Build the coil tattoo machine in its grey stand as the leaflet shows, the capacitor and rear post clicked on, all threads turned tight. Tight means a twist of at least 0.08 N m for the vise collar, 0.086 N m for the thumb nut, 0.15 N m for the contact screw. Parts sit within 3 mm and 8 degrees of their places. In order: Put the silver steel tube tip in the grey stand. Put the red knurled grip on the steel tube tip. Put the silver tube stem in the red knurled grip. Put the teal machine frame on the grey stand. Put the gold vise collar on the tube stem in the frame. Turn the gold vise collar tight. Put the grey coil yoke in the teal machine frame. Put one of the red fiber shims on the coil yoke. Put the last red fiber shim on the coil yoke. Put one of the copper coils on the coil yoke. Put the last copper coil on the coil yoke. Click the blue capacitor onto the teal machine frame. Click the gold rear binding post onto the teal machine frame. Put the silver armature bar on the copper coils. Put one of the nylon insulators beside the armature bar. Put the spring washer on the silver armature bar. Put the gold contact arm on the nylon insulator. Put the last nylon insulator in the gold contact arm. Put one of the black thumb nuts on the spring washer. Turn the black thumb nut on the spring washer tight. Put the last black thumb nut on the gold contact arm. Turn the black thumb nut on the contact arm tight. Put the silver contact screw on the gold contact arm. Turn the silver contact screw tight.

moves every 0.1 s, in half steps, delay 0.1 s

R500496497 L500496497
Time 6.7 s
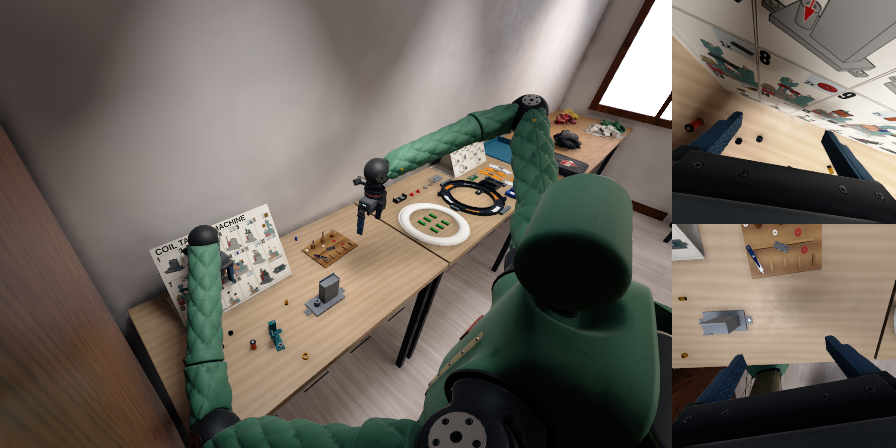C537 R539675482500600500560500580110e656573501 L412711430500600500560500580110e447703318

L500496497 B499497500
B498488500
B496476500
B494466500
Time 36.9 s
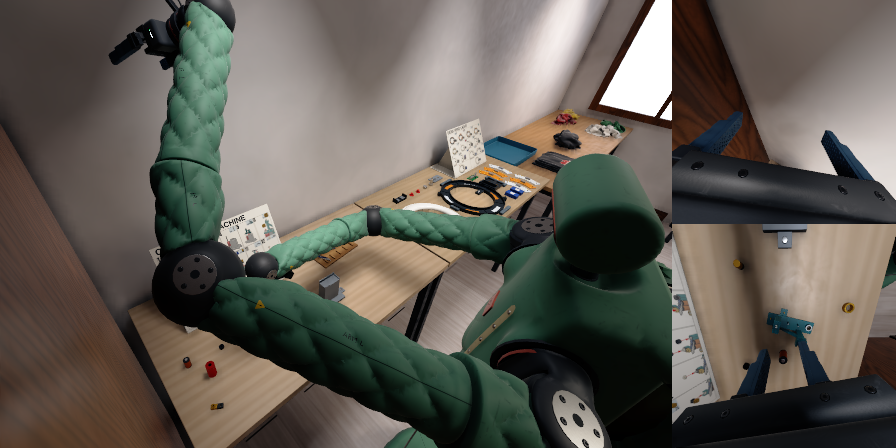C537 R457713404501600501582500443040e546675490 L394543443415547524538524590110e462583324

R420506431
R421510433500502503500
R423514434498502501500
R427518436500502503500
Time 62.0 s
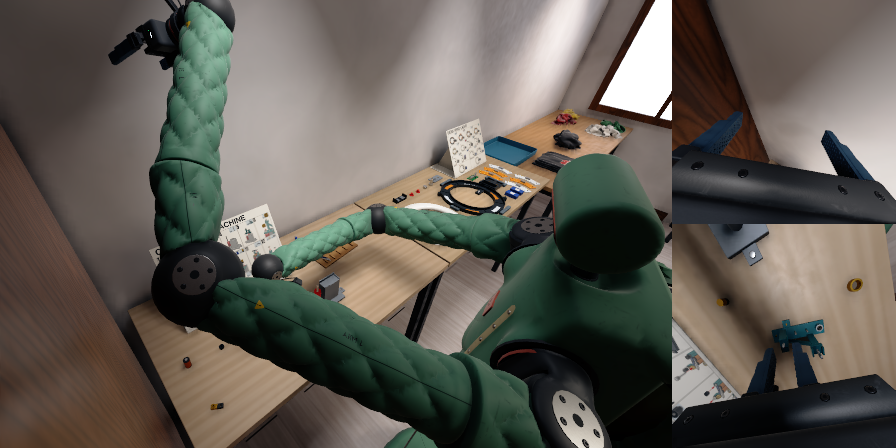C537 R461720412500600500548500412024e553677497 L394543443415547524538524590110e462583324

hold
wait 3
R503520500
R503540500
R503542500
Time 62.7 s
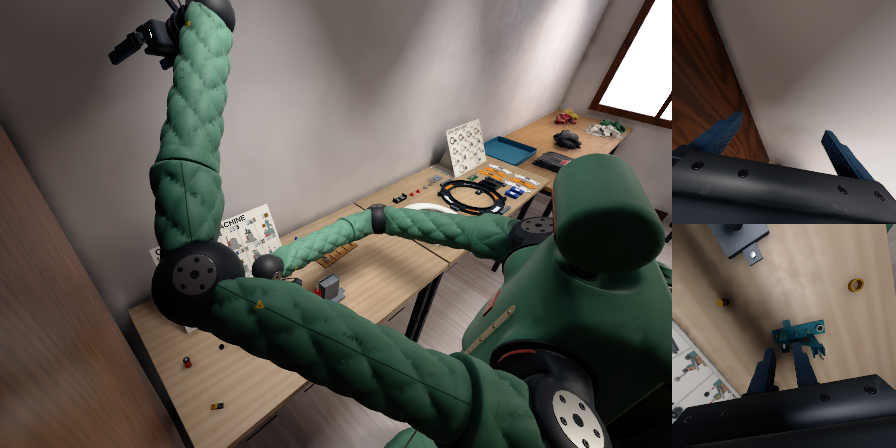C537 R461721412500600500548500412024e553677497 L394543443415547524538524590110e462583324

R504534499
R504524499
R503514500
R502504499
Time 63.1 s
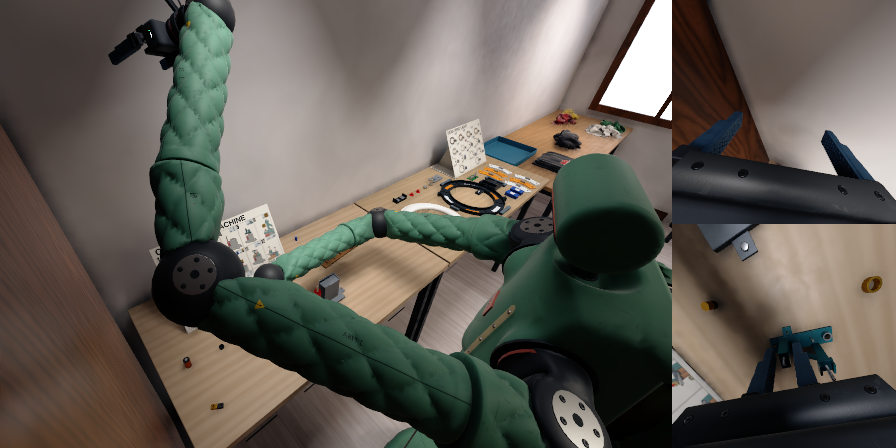C537 R461730412500600500548500412024e555681496 L394543443415547524538524589110e462583324

R502500499
R502498499500500500476
hold
hold
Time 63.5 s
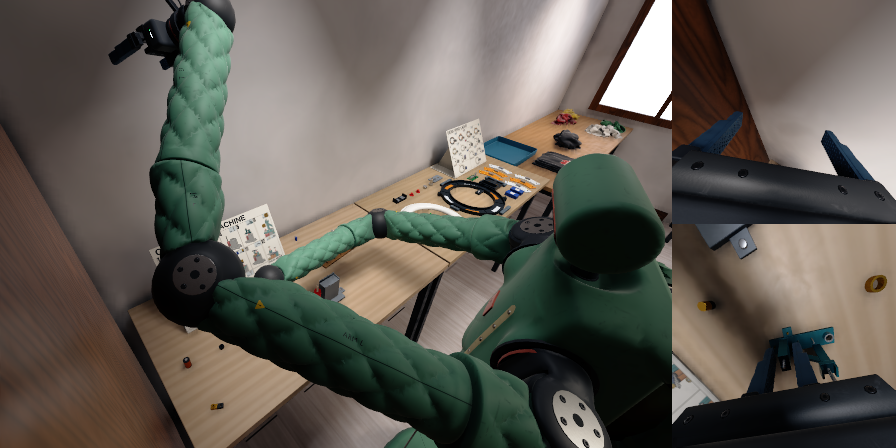C537 R461731412500600500548500412016e555681496 L394543443415547524538524590110e462583324

R503496500
hold
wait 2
R502484499
R503470500
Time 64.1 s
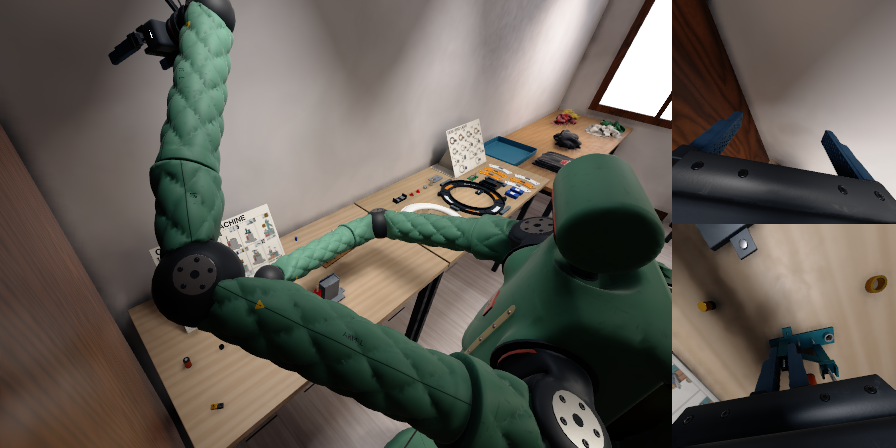C537 R461731412500600500548500412012e555681496 L394543443415547524538524590110e462583324

R511450507500506500500
R521432513500514500500
R536418525500530500500
R549418535500544500500
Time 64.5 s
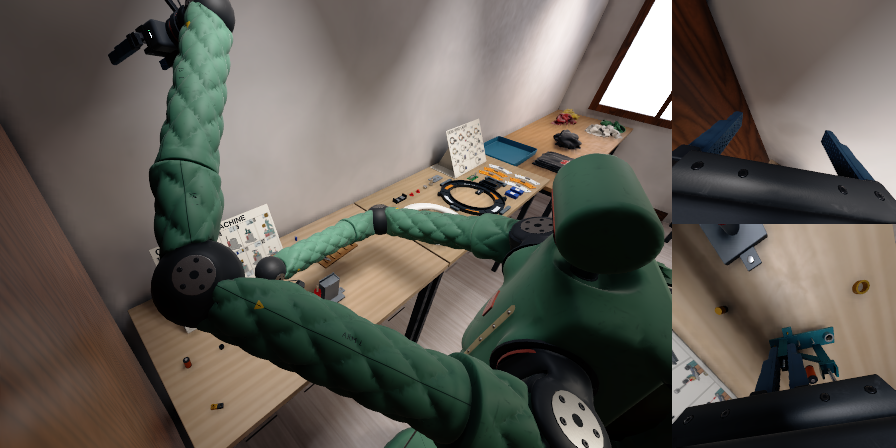C537 R464719414500600500541500409012e557676501 L394543443415547524538524590110e462583324

R557426544500554500500e535458549
R562436547500558500500e540454552
R562446547499558498500e546452553
R567454551499562498500e554454554
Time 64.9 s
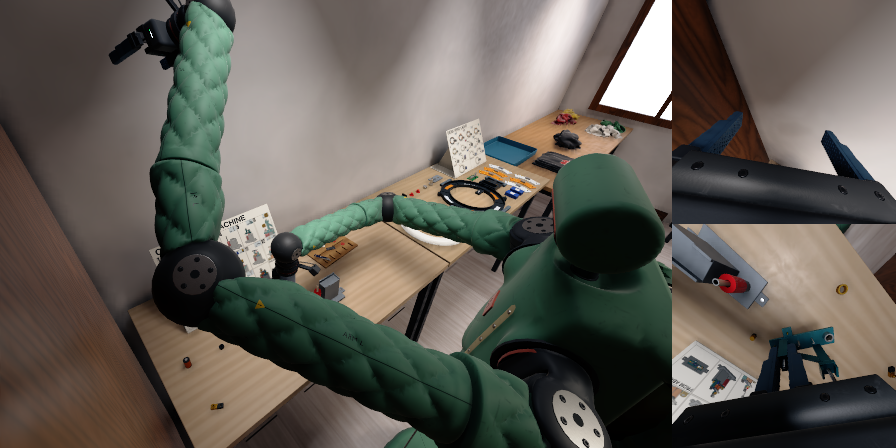C537 R476704424499600500501500400012e567667512 L394543443415546524538524589110e462583324

R569458552500562500500e562468550
R569466552500560500500
R573474557499560498500
R574484556500558497500
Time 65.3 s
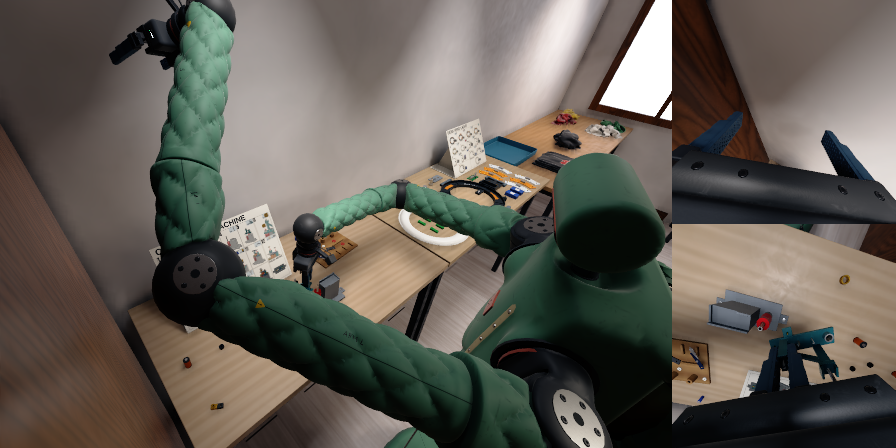C537 R489697434499600500461500408012e578662521 L394543443415547524538524589110e462583324

R570492554502552499500
R564504546500542500500
R550516536500526500500
R533524522
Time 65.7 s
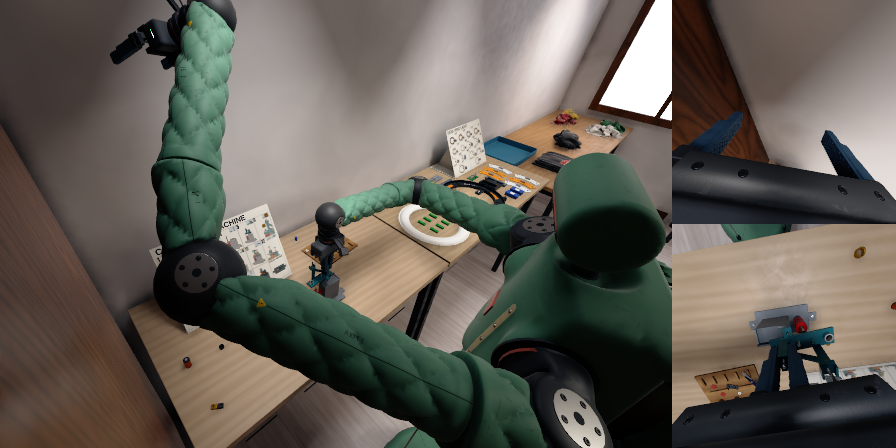C537 R504696447499600500429500430012e596662530 L395542443415546524538524589110e462583324

R516522510
R503510500
R500504497
hold
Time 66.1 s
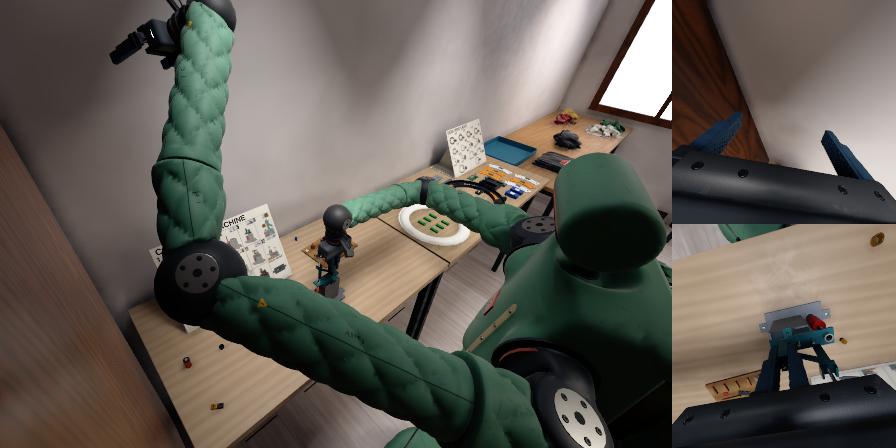C537 R508701450500600500427500432012e602664531 L394543443415547524538524589110e462583324

hold
R502496496500502500500
hold
hold
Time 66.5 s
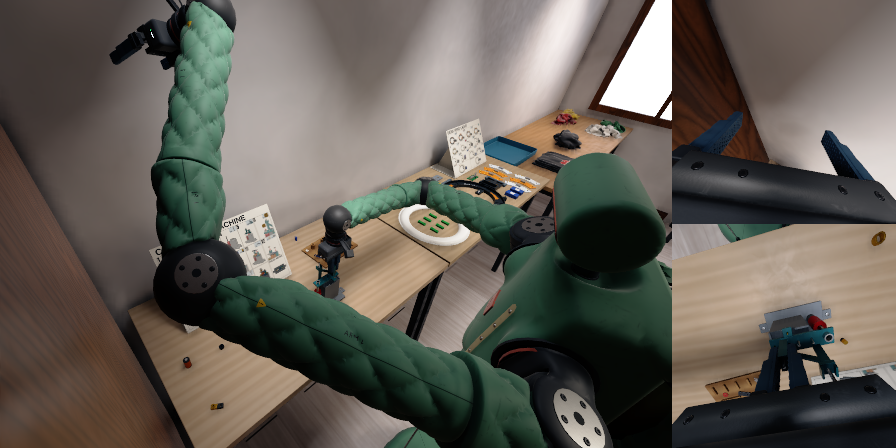C537 R509701450500600500426500433012e603664531 L394543443415547524538524589110e462583324

hold
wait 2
R499496496
hold
hold
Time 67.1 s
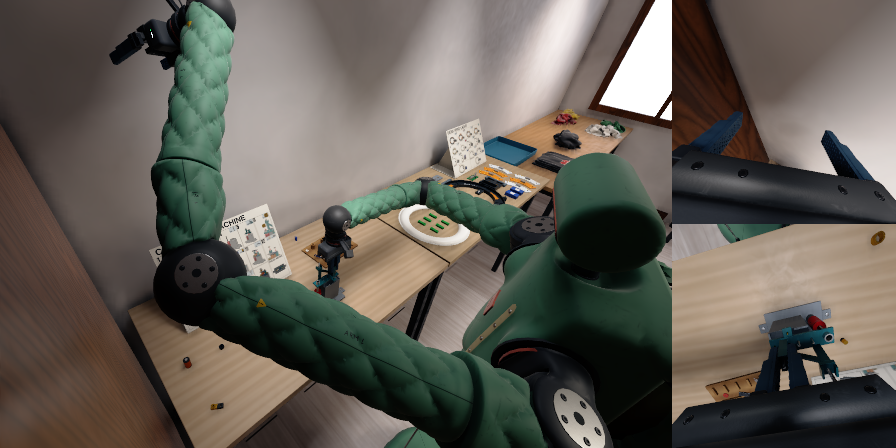C537 R508701450500600500426500433012e602664531 L394543443415547524538524589110e462583324

R502496496
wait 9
R500498497500498500500
R500500497
hold
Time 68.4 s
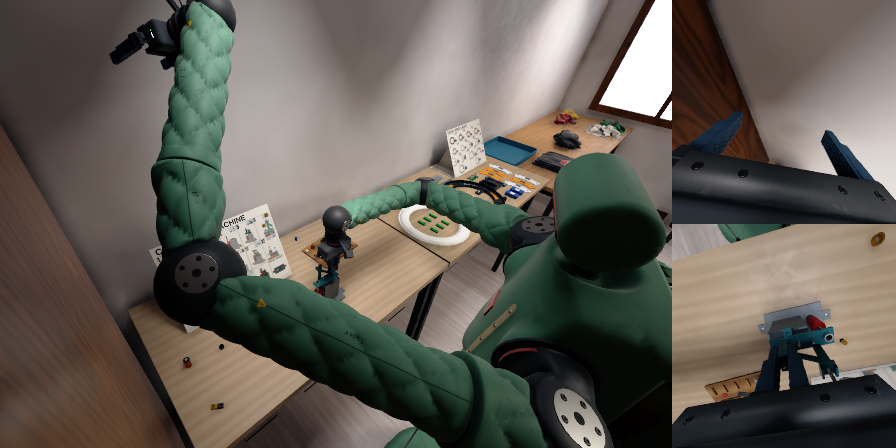C537 R508701450500600500427500432012e602664531 L394543443415547524538524589110e462583324

R502502496
R502504496
R500506497
R500508497
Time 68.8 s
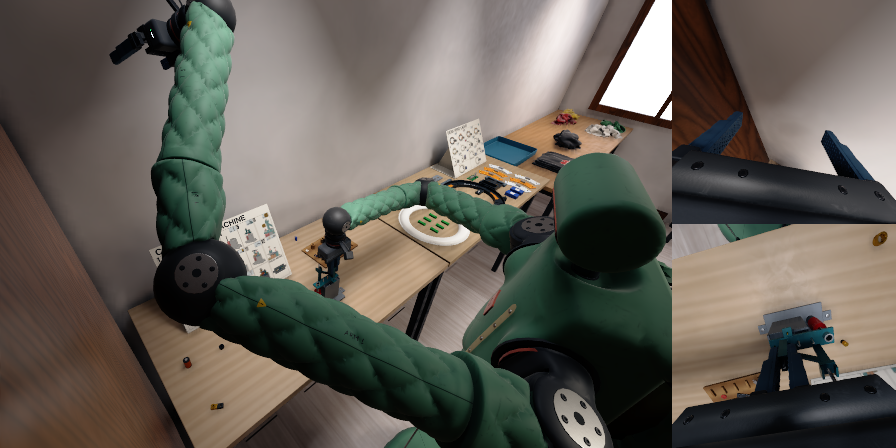C537 R508703450500600500427500432012e602665531 L394543443415547524538524589110e462583324

R500508497
R500504497
R502504499
R502506499
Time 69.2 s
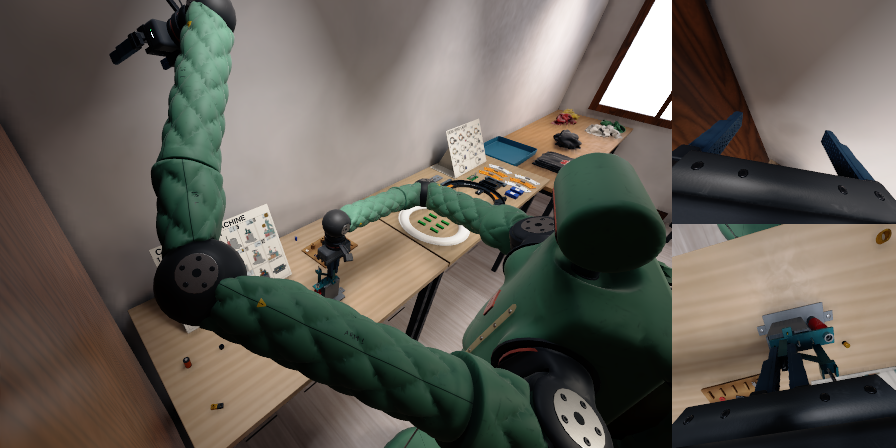C537 R508705450500600500427500432012e603666531 L394543443415547524538524589110e462583324

R500506497
hold
hold
hold
R500498497500500500510
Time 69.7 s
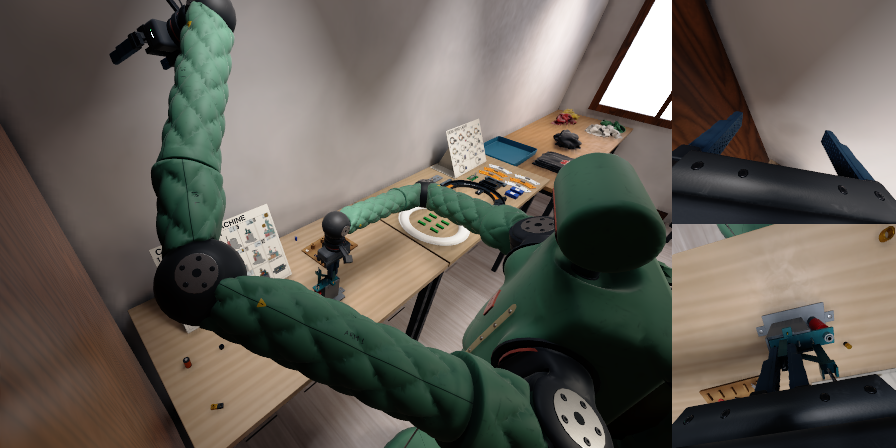C537 R508707450500600500427500432012e603667531 L394543443415547524538524589110e462583324

hold
hold
R503496497
hold
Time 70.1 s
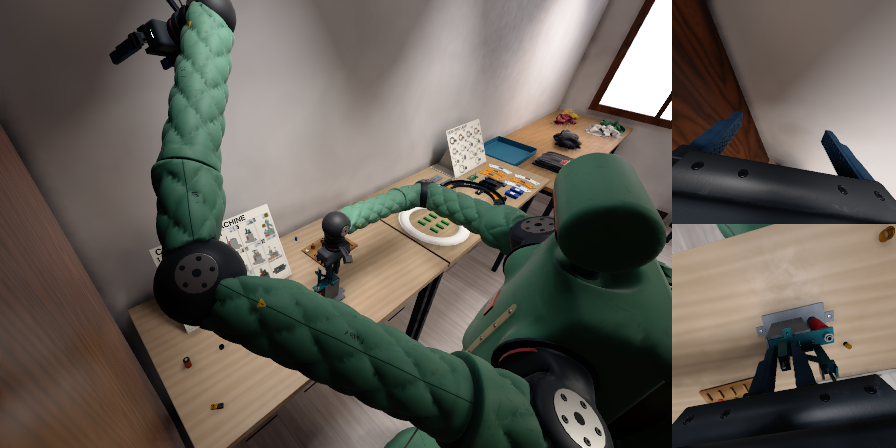C537 R508707450500600500427500432022e603667531 L394543443415547524538524589110e462583324

hold
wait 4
R500484497
R500470497
R500454497
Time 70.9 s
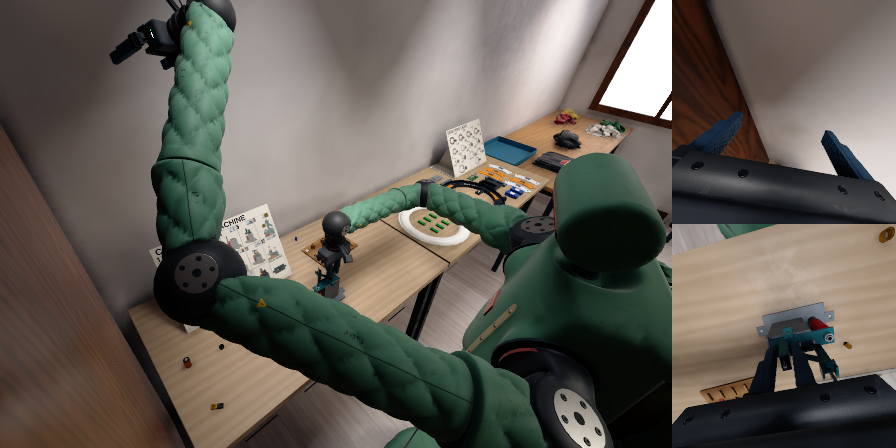C537 R508706450500600500427500432022e603666531 L394543443415547524538524589110e462583324

R499444493500498500500e484478503
R495450475500488500500e468480495
R489460458500474500500
R484476443500456500500
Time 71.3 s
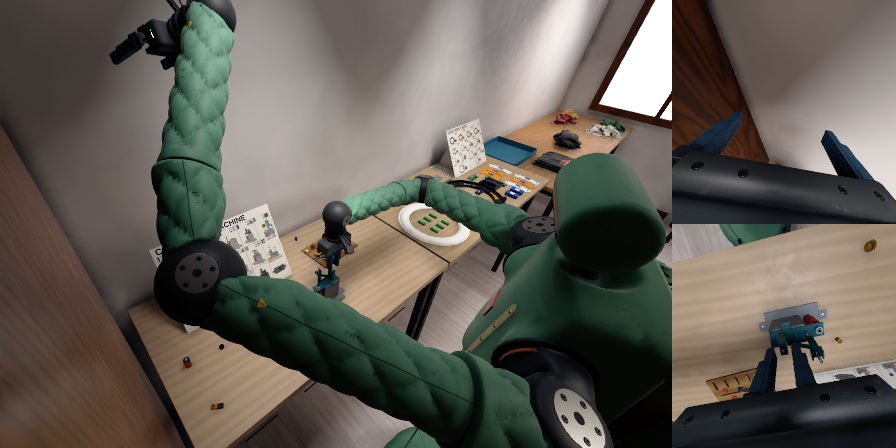C537 R508696448500600500429500429022e599661531 L394543443415547524538524589110e462583324

R482488437500442500500
R484498436500436500500
R482504437500434500514
R483510439500432500500
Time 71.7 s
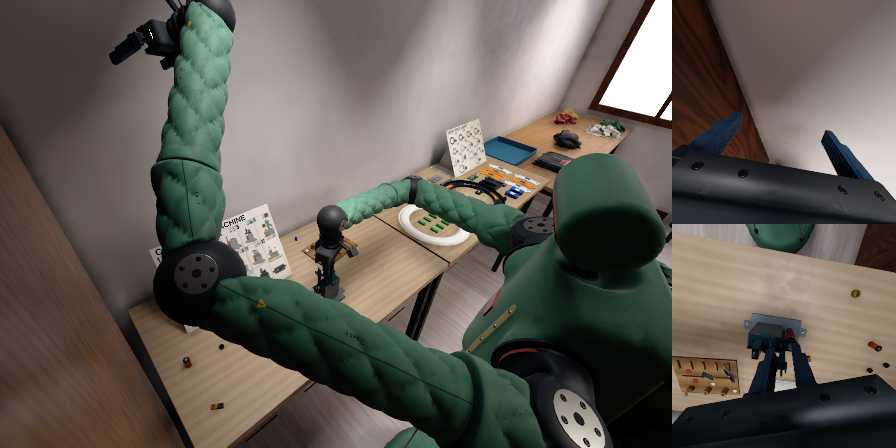C537 R504693436500600500462500407022e587661526 L394543443415547524538524589110e462583324

R485512440500432500500
R485514440500432500500
R483518441500434500500
R484520443500434500500
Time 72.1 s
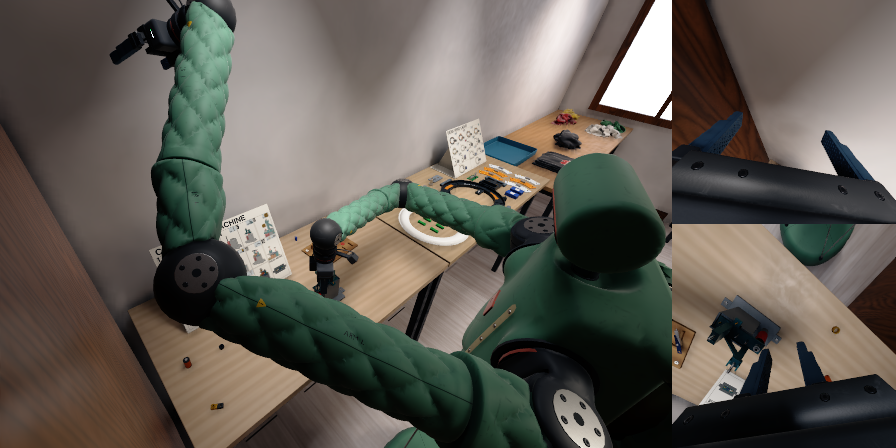C537 R500696423500600500514500401036e576662520 L394543443415547524538524589110e462583324

R486522445500434500500e456502471
R487526446498434501500
R485528447498434501500
R485532447500434500500
